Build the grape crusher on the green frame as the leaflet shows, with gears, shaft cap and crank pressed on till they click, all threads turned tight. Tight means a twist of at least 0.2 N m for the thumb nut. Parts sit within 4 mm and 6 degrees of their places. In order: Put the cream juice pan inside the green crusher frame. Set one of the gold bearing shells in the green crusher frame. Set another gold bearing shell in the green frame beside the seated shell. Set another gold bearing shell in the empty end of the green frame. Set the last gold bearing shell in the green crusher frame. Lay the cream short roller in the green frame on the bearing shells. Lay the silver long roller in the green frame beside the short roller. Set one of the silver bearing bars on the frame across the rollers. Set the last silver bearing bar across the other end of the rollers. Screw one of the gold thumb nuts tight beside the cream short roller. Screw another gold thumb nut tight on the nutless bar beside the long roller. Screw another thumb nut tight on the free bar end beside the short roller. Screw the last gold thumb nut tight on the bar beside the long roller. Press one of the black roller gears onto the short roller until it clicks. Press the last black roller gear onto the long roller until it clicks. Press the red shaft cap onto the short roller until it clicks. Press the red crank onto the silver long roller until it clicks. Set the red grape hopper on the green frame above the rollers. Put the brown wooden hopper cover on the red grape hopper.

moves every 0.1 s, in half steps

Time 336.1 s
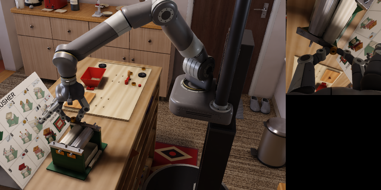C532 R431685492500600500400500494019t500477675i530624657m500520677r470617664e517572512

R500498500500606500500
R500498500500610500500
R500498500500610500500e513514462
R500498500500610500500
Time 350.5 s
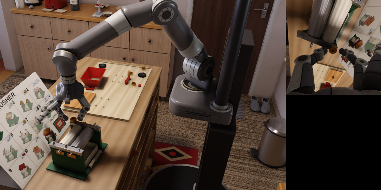C532 R431684492500600500402500482036t500469676i530625657m500529678r470625657e517572513

R500500500500392500500
R500500500500392500500
R502500501500394500500
R501502498500406500500
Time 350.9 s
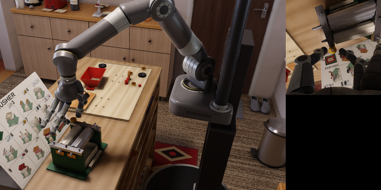C532 R431684491500600500447500415036t500469676i530625657m500529678r470625657e515571520

R500506500500424500500
R500506500500452500500e495502504
hold
R501500498500498500500
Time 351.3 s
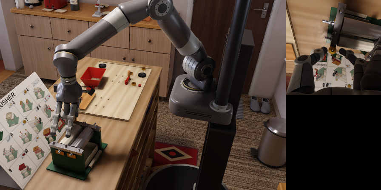C532 R431685491500600500484500401036t500469676i530625657m500529678r470625657e514571522

hold
Rt500502500
R501500503t500505500m500496501
R502500504t500505500
Rt500505500m500496500
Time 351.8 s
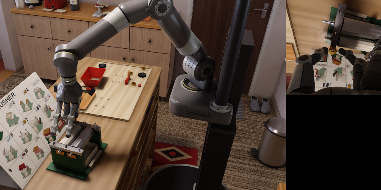C532 R431685492500600500483500401031t500472676i530625657m500526678r470625657e514571522

Rt500505500m500494500
Rt500505500m500494500
Rt500501500m500495500
R500500500m500498500
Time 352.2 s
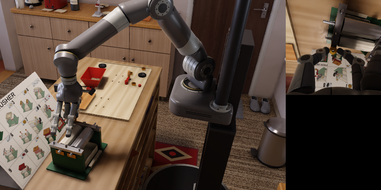C532 R431685492500600500483500401023t500475676i530625657m500521679r470625657e514571522

Rt500507498i500498502m500491497r500499501
Rt500514495i500495505m500481492r500495504
Rt500521492i500493506m500472487r500492507
Rt500520492i500492507m500472487r500492506
Rt500520492i500492506r500492506
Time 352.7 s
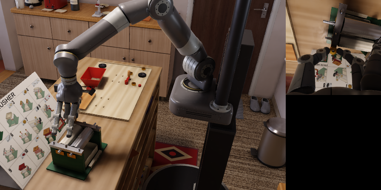C532 R431685492500600500483500401019t500477676i530620662m500519678r470619662e514571522

Ri500501499r500501499
Ri500506495m500472487r500510492
Ri500508493
Ri500507493r500507494
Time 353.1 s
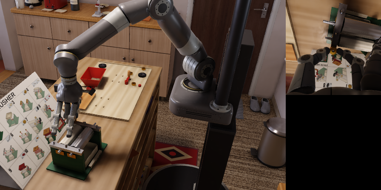C532 R431685492500600500483500401019t500477676i530621660m500519678r470623659e514571522

Ri500506495r500503497
Rr500503497
Rr500503497
hold
hold
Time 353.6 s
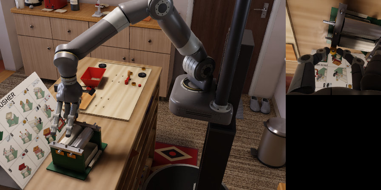C532 R431685492500600500483500401019t500477676i530627655m500519678r470626656e514571522

hold
R500498500500528500500
R500498500500558500500
R500498500500580500500
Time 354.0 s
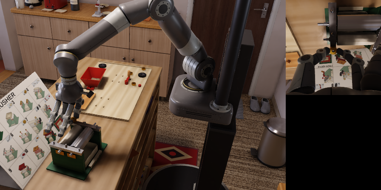C532 R431685492500600500455500411019t500477676i530627655m500519678r470626655e514571520

R500498500500596500500
R500498500500602500500
R502498501500602500500
R502498501500604500500e512506468
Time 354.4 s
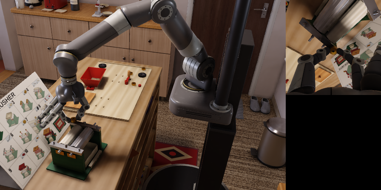C532 R431685492500600500405500469019t500478676i530627655m500520678r470626655e516572515

R503498499500604500500
R503498499500604500500
R503498499498604499500
R503498499498604499500
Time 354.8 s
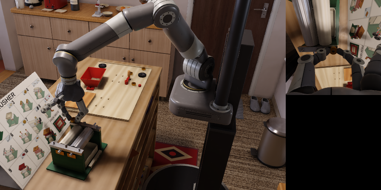C532 R431685492500600499412500548019t500478676i530627655m500520678r470626655e519573508

R503498499500604500500e512514460
R501498498501602498500
R502498497501602498500
R501498498500604500500
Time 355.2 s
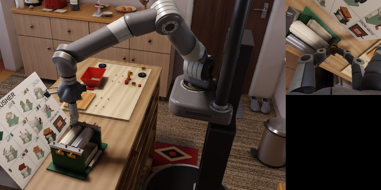C532 R431685492500600500464500593019t500478675i530627655m500520678r470626655e521577500

R501498498500604500500
R501498498500602500500
R501498498500602500500e512528456
R501498498500604500500
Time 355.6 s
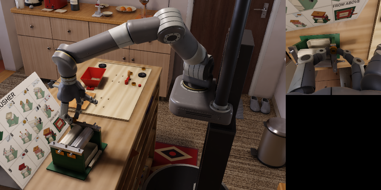C532 R431685492500600500551500586019t500478675i530627655m500520678r470626655e524582492

R501498498500604500500
R501498498500604500500
R500498500500600500500
R500498500500584500500
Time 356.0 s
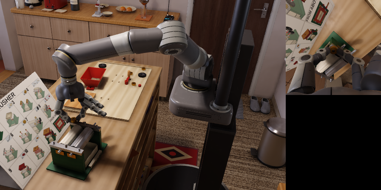C532 R431685492500600500594500533019t500478675i530627655m500520678r470626655e526589483

R500498500500566500500
R500498500500536500500
R501498498500510500500
hold
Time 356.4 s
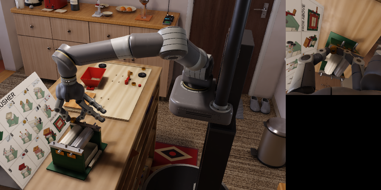C532 R431685492500600500600500502019t500478676i530627655m500520678r470626655e526593479

hold
Rt500510497m500485495r500501499
Rt500501500m500499500r500501500
Rt500499500m500501500
Rt500497500m500502500
Rt500497499m500503499
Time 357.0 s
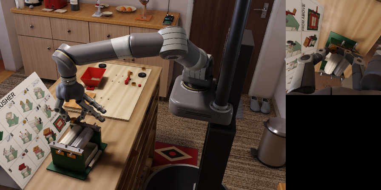C532 R431685491500600500600500502024t500476676i530627655m500523679r470626655e526593479

Rt500493499m500507499r500500501
Rt500494500i500499501r500499501
Rm500504500r500498502
hold
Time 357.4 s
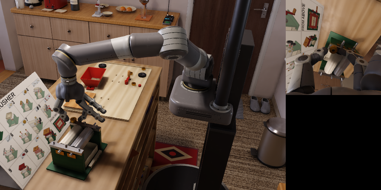C532 R431685491500600500600500503036t500470676i530626656m500529678r470625657e526593479

Ri500499501
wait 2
R500498500500488500500
R502496501500464500500
R501494503500438500500
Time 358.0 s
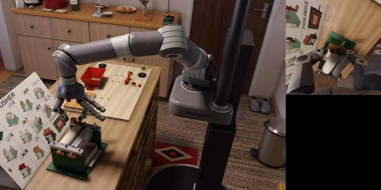C532 R431685491500600500599500515036t500469676i530625657m500529678r470624658e526591481

R501496503500418500500
R501496503500408500500
R502498501500404500500
R500500500500404500500
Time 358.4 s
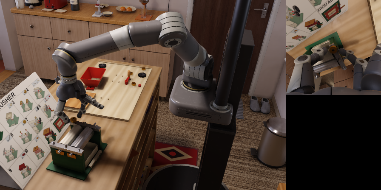C532 R431684492500600500566500575036t500469676i530625657m500529678r470624658e525583489

R499500502500404500500e491478532
R499504502500412500500
R500512500500430500500
R500510500500454500500
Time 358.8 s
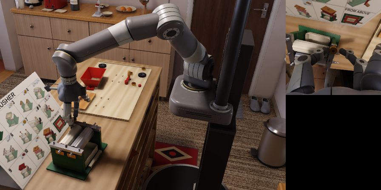C532 R431685492500600500507500600036t500469676i530625657m500529678r470624658e522579496

R500506500500480500500
hold
hold
Rt500499500
Rt500504500m500496500
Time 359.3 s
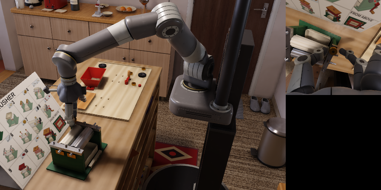C532 R430686492500600500497500600036t500469676i530625657m500529678r470624658e522579497

R504502500t500505500
Rm500496500
R503502502t500504500m500496500
Rt500504500m500496500
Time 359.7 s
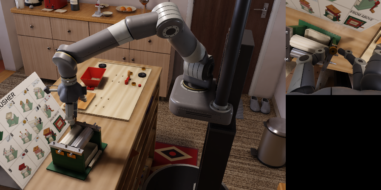C532 R431686492500600500498500600026t500474676i530625657m500524678r470624658e522579497

Rt500504500m500496500
Rt500499500m500496500
Rm500499500
Rt500509497i500498502m500487495r500499501
Rt500520493i500494505m500473488r500495504
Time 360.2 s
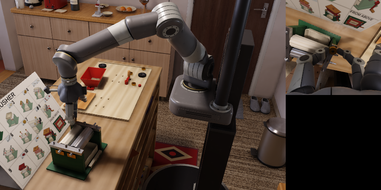C532 R431686492500600500498500600022t500475675i530625657m500520678r470624658e522579497

R500500500500502500500t500527489i500491508m500464481r500492507
R502500501500516500500i500492507r500492507
R502500501500532500500t500525489i500492506m500464481r500492506
R502500501500550500500i500492506r500492506
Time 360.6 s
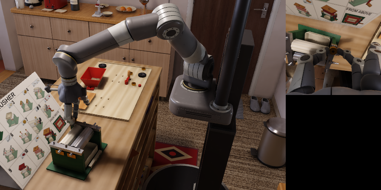C532 R431686492500600500515500599019t500477675i530612667m500519677r470613666e522579495

R502500501500562500500i500494504r500493505
R503500499500564500500r500494504
R503500499500560500500r500498501
R499500502500546500500r500498501
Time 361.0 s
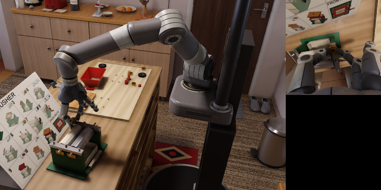C532 R432686491500600500557500582017t500478675i530604673m500518676r470607671e524582490

R495498504500530500500i500503498m500465482r500497501
R494498506500514500500r500496502
Rr500495503
Rr500494503
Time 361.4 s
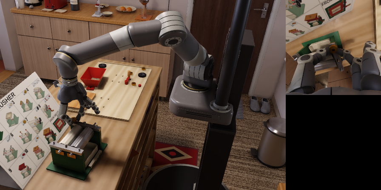C532 R432686491501600499564500577017t500478675i530604673m500518677r470602673e524584489

hold
Rt500519493i500503498m500473488r500499501
Rt500506498i500501499m500490497r500503499
Rt500499500i500501500m500501500
Rt500498500m500502500
Rt500497500i500502499m500503500r500501499
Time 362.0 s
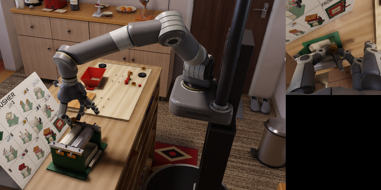C532 R432686491501600499564500577021t500476675i530603674m500520677r470602674e524584489

Rt500497500m500503500
Rt500495500i500510493m500506500r500511493
Rt500495500i500514490r500515490
Rt500497500i500511492m500504501r500515490
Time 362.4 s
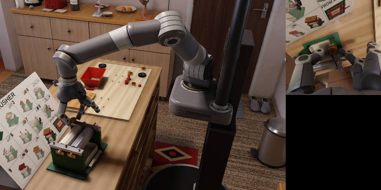C532 R431686492500600499564500576032t500471676i530612668m500526677r470611668e524584489

Ri500509492r500512490
Ri500507494r500508493
Ri500507494r500506495
Ri500505496
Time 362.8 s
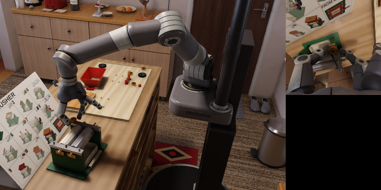C532 R431686492500600499564500577035t500470676i530622659m500528678r470623658e524584489

hold
hold
Rt500499500m500501500
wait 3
R500498500500490500500
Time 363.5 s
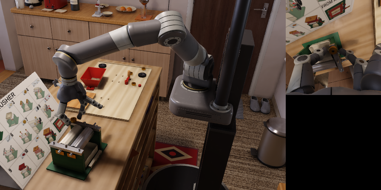C532 R431686492500600499563500577037t500469676i530625657m500529678r470625657e524584489

R499496502500470500500
R499494502500450500500
R499496502500434500500
R497498501500424500500
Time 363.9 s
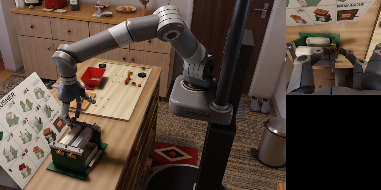C532 R431685492500600500526500597037t500469676i530625657m500529678r470625657e523581493

R498500499500422500500e493486524
R500502500500430500500
R500504500499444502500
R500504500500462500500
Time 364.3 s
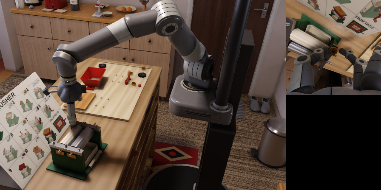C532 R430685492500600499477501597036t500469675i530625657m500529678r470625657e521578499

R502506501
R503506499500498500500
Rt500499501
R503506502t500498501
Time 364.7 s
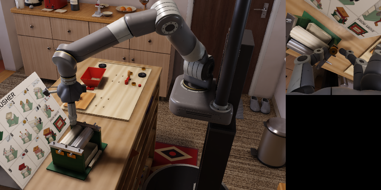C532 R430685492500600499473501596036t500470675i530625657m500529678r470625657e521577500

hold
R503506502t500503501m500495500
R506506506
Rt500504501m500495500
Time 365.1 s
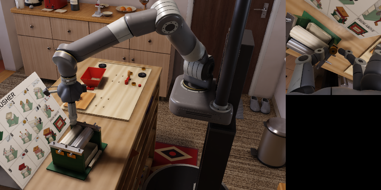C532 R431685492500600499473501596029t500473676i530625657m500525678r470625657e521577500

Rt500504500m500495500
Rt500505500m500495500
Rt500499500m500495500
Rt500504499m500492497
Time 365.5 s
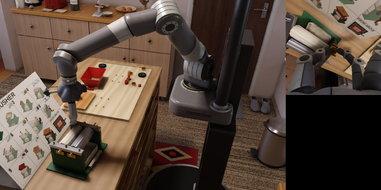C532 R431685492500600499473501596024t500475676i530625657m500522679r470625657e521577500

Rt500514495i500496503m500478490r500497503
R503506502t500524490i500493506m500466482r500493506
Rt500526489i500493506m500463481r500491508
R503504502503506499500i500492506r500492506
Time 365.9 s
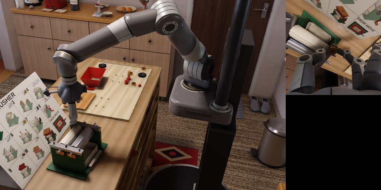C532 R431686492500600499473501596020t500476675i530619662m500520677r470619662e521577500

R503504502503516499500i500492506r500492506
R503504502501526498500i500492506r500494504
R503504502500536500500i500492505r500498501
R503504502500540500500i500493505
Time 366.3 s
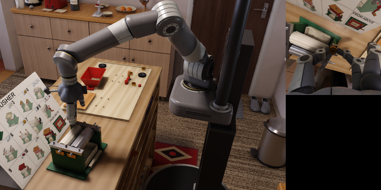C532 R431686492500600499494501600019t500477675i530608670m500519677r470605672e522578498

R502502501500540500500
R501502503500536500500i500496502r500504497
R502502501500526500500i500501499
R502502501501516498500t500522491i500502499m500468484r500504497
